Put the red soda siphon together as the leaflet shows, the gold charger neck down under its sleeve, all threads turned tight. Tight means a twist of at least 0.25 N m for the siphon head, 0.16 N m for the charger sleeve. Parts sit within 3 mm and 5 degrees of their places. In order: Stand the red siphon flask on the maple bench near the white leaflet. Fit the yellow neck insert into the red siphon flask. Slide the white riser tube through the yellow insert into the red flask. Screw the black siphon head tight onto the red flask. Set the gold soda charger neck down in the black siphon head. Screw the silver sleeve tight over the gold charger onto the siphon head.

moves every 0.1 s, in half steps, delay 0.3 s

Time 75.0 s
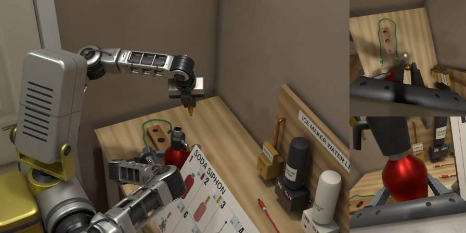C540 R502835586589524539540500408092e492786516 L510797613513592537599490488017e435755614

L497468429506532506500
L493480454502522504500
L495490478501510502500
hold
hold
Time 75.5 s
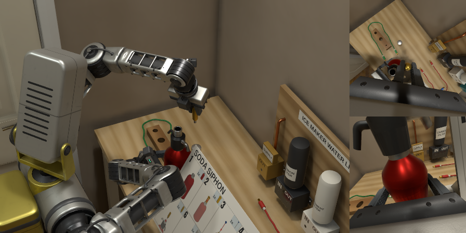C540 R502835586589524539540500408092e492786516 L513783588521591535586499449017e440747605

hold
hold
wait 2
L488502502
L472504504
L463504502
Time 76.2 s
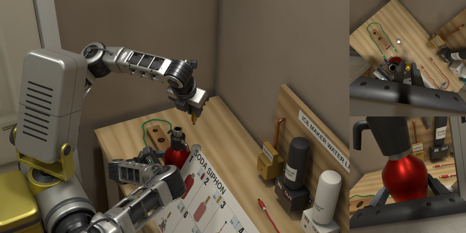C540 R502835586589524539540500408092e492786516 L512782585522591535584500446017e441746604

L459504504498500501500
L463506504
L470508503
L480510502
L488510500
